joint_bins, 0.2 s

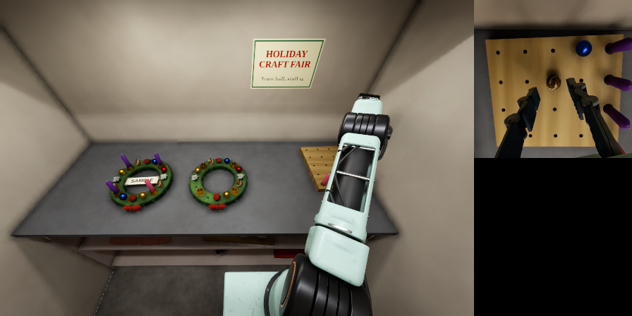R joints 27 68 -14 41 7 65 40, 626 -411 118, 4 -16 -99, -96 -27 0, 49. Torso joints 389. Base. Camera 1 134 727, 70 0 -72, -1 -100 0

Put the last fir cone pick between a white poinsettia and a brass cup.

129 128 128 128 128 127 128 90 128 128 128 128
